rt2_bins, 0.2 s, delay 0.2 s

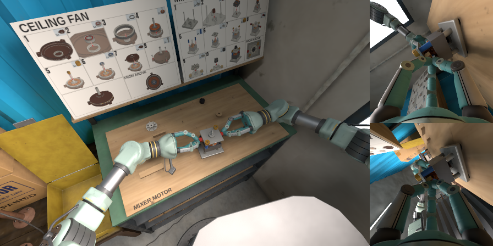R 504 -96 102, -7 98 -21, -86 -16 -49, 0, tips 0 -5 146, 6 2 147, -3 3 144. L 492 31 101, 9 -97 -21, -2 21 -98, 0, tips 0 9 146, 6 -1 145, -6 -2 144. Base. Camera 186 146 683, 56 -13 -82, -24 -97 -1

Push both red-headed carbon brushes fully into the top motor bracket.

0 128 128 128 128 128 128 152 128 128 128 128 128 128 128 128 128 128 128 128 128 129 128 255 128 128 128 128 128 128 127 127 128 128 128 128
